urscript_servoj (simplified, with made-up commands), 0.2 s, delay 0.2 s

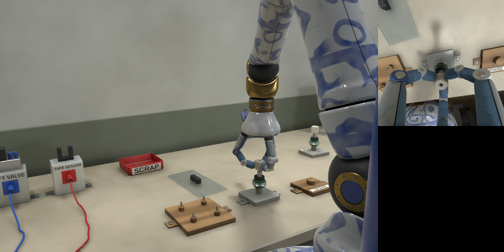R joints -6 19 -28 115 12 49 102, 442 -124 80, 1 0 -100, -66 -75 -1, 20, tips 0 -18 132, 18 5 132, -12 13 132. Torso joints 499. Base. Camera -187 387 379, 87 -44 -23, -45 -89 -3
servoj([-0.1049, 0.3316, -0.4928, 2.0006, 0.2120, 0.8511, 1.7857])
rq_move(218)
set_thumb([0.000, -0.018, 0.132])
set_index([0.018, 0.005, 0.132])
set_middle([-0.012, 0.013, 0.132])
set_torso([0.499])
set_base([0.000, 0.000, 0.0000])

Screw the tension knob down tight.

servoj([-0.0953, 0.3311, -0.4801, 2.0002, 0.2058, 0.8497, 1.7335])
rq_move(211)
set_thumb([0.000, -0.021, 0.132])
set_index([0.019, 0.007, 0.132])
set_middle([-0.015, 0.013, 0.132])
set_base([0.000, 0.000, -0.0001])
